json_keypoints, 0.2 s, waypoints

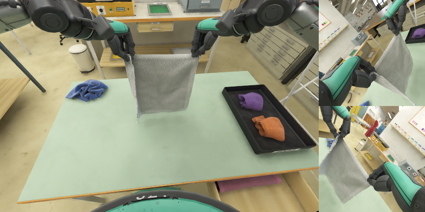R 488 -174 1143, 20 9 -98, 88 43 22, 0, tips 15 51 122, 22 53 126, 2 49 127, -12 47 121, -28 49 109. L 489 55 1145, 19 -13 -97, -78 58 -23, 0, tips 18 -45 122, 24 -57 126, 4 -54 124, -13 -51 122, -28 -52 109. Base. Head -6 49. Camera 98 -8 1378, 62 -7 -78, -10 -99 0
{"right": {"points": [464.3, -185.1, 1260.6, 478.9, -178.1, 1141.3, 496.5, -169.5, 1145.6], "thumb": [15.1, 50.6, 121.9], "index": [22.2, 53.1, 126.2], "middle": [2.3, 49.1, 126.9], "ring": [-12.1, 47.4, 121.2], "little": [-27.9, 49.1, 109.4]}, "left": {"points": [466.5, 70.4, 1261.4, 481.5, 61.0, 1142.3, 497.1, 49.4, 1146.8], "thumb": [17.7, -44.8, 122.3], "index": [23.9, -56.9, 125.6], "middle": [4.4, -53.5, 124.3], "ring": [-12.9, -51.2, 122.5], "little": [-27.6, -52.3, 109.1]}, "base": [0.0, 0.0, 0.000], "head": [-0.101, 0.850]}

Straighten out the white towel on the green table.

{"right": {"points": [453.3, -184.1, 1259.7, 465.8, -177.9, 1140.1, 483.4, -169.3, 1144.0], "thumb": [20.6, 81.4, 101.5], "index": [18.8, 29.0, 113.9], "middle": [5.6, 35.2, 118.7], "little": [-27.9, 49.0, 109.4]}, "left": {"points": [456.8, 72.6, 1259.3, 469.2, 62.2, 1140.0, 482.9, 48.2, 1144.3], "thumb": [20.2, -75.9, 104.0], "index": [19.2, -34.9, 115.4], "middle": [4.8, -44.1, 119.3], "ring": [-12.6, -50.0, 122.0], "little": [-27.5, -52.2, 109.1]}, "head": [-0.101, 0.851]}
